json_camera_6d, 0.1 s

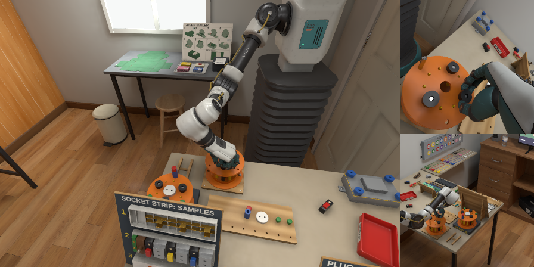R 84 112 742, 3 76 65, 99 5 -11, 20, tips 15 30 124, 23 64 125, 6 66 125, -10 41 64, -21 39 58. Base. Camera 685, -4 -76 -65
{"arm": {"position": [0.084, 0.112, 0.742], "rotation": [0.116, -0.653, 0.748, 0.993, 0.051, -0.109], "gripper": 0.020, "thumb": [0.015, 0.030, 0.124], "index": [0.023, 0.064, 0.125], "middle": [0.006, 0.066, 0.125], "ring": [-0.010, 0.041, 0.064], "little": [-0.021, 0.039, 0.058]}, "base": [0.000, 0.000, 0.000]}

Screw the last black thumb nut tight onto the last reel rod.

{"arm": {"position": [0.084, 0.113, 0.741], "rotation": [0.385, -0.616, 0.687, 0.922, 0.229, -0.312], "gripper": 0.005, "thumb": [0.016, 0.040, 0.121], "index": [0.023, 0.059, 0.124], "middle": [0.006, 0.061, 0.123], "ring": [-0.010, 0.041, 0.061], "little": [-0.020, 0.040, 0.055]}, "base": [0.000, 0.000, 0.000]}
